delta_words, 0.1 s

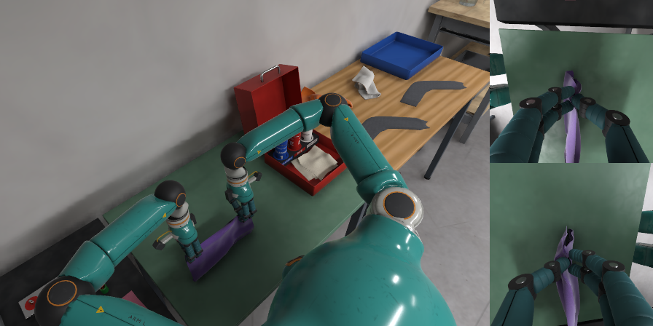R -25 840 618, 8 99 -9, 68 -12 -72, 0, tips 0 -11 145, 12 4 146, -12 2 146. L -171 836 485, 8 99 -9, -68 12 72, 0, tips 0 9 146, 12 -4 147, -12 -3 147. Base. Camera 948, -2 70 71, 100 2 0

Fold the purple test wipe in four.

R left 27 down 25 away 30 tipnear 2 tipright 2 open 1t500512495i500490496m500489495 L left 28 down 24 away 28 tipnear 2 tipright 2t500483492i500511495m500513493 B500500500
